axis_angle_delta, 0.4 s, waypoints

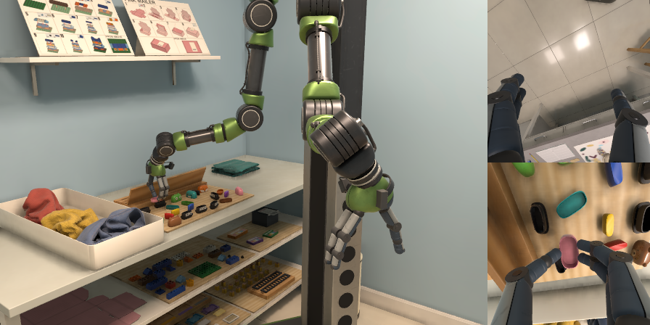R 474 -374 81, 0 0 -100, -47 88 0, 23, tips 0 -20 145, 12 20 146, -12 21 147. L 253 741 270, 0 0 -100, -100 0 0, 126, tips 0 75 145, 12 -74 147, -12 -74 147. Base. Camera 732 1392 632, -33 -92 -23, -94 34 -1

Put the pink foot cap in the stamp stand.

right position: -1.8 -11.0 6.3; rotation: 0.27 0.10 0.96 2.1; gripper: 0.8; thumb: 0.0 0.8 -0.3; index: 0.0 -0.7 -0.2; middle: 0.0 -0.7 -0.2
left position: 0.0 0.0 0.0
base: 0.0 0.0 0.0
